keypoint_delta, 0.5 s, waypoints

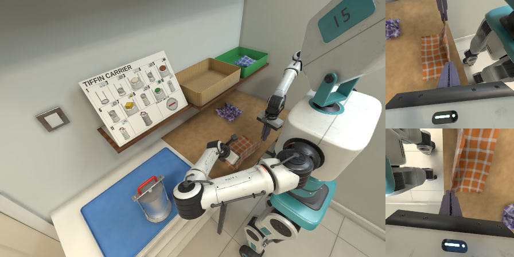R 387 786 728, 1 100 0, -61 1 80, 3. L 201 780 589, 52 76 38, 60 -1 -80, 2. Base. Camera 900, -3 69 73, 100 5 0

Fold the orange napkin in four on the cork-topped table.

R496515511523494470518502477 L500505507515496476510503483
